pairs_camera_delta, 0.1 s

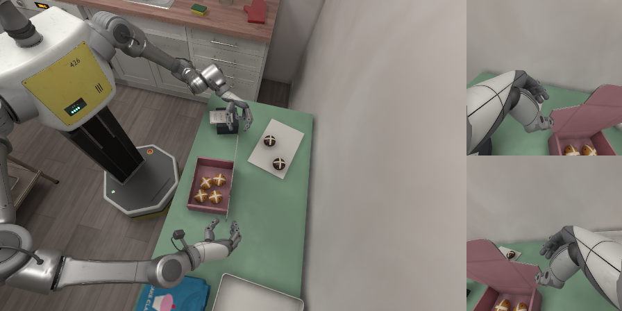R -27 227 724, 17 -38 91, 96 26 -7, 40, tips 14 23 134, 25 78 135, 6 78 135, -11 79 131. L 20 -116 900, -3 98 20, -100 -1 -6, 40, tips 14 -23 134, 26 -78 136, 7 -79 135, -11 -43 71. Base. Camera 976, 6 -45 -89

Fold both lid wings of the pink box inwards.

R: position x=+0 y=+0 z=+0 grip=+1 thumb thumb_x=+0 thumb_y=-1 thumb_z=+0 index index_x=+0 index_y=+0 index_z=+0 middle middle_x=+0 middle_y=+0 middle_z=+0 ring ring_x=+0 ring_y=+0 ring_z=+0 | L: position x=-1 y=+2 z=+0 rotation rx=+0.0 ry=+0.2 rz=-0.3 grip=-1 thumb thumb_x=+0 thumb_y=+0 thumb_z=+0 index index_x=+0 index_y=+1 index_z=+0 middle middle_x=+0 middle_y=+0 middle_z=+0 ring ring_x=+0 ring_y=+0 ring_z=+0 | base forward=+0 left=+0 turn_left=+0.0
